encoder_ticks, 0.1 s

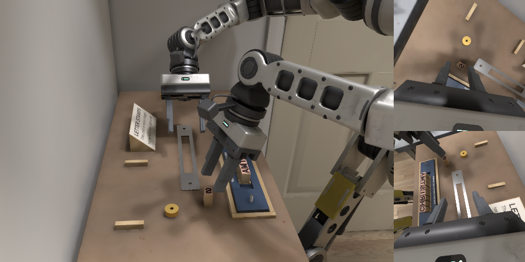R joints 36 75 -49 103 -68 51 -58, 439 -272 71, 28 64 -71, 92 -40 0, 60. L joints 79 -1 -91 81 -122 83 78, 475 -92 71, 36 -3 -93, -9 -100 0, 40. Torso joints 386. Base. Camera 751 329 468, -42 -75 -51, -88 48 2
2452,2901,1486,3219,1279,2624,1384,60,2945,2037,1013,2966,665,2990,2941,40,386,0,0,2048

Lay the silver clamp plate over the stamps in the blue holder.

2452,2901,1486,3219,1279,2624,1384,60,2947,2099,959,3098,532,2892,2922,40,386,0,0,2048
